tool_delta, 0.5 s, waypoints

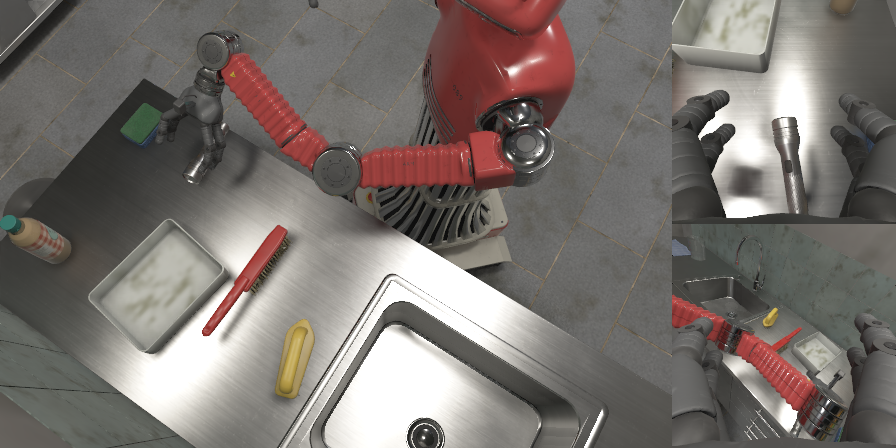R -104 755 674, 3 25 -97, -94 -33 -11, 126, tips 18 -74 147, 18 74 147, -18 74 147, -18 -74 147. L -324 1071 525, -41 69 -59, -82 0 57, 101, tips 18 58 146, 18 -58 146, -18 -58 146, -18 58 147. Camera 2107, 0 95 32, 100 0 0

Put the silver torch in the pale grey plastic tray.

R501500500500500500500 L485507507505497496501t500500500i500499500m500499500r500501499
